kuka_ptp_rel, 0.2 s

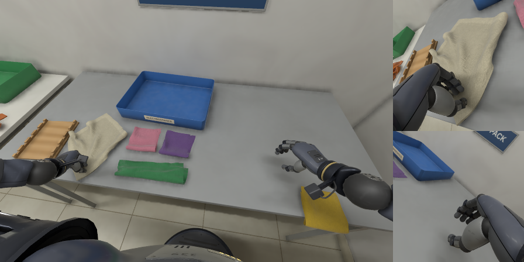R joints 68 84 -101 135 5 -28 78, 432 -235 149, 28 21 -94, 87 35 34, 36, tips 15 22 125, 21 72 125, 4 72 125, -13 73 122, -28 75 109. L joints 0 99 -59 114 -2 -36 124, 328 534 17, 1 1 -100, -84 -55 -2, 12, tips 15 -33 124, 20 -60 125, 4 -61 125, -13 -61 122, -28 -63 110. Torso joints 788. Base. Head 10 52. Camera 124 12 642, 60 11 -79, 17 -98 0

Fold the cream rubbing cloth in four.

R: GRIP(35.4)
L: PTP_REL {A1 0.13, A2 1.26, A3 -2.51, A4 1.35, A5 -3.78, A6 -0.44, A7 4.10}
L: GRIP(16.5)
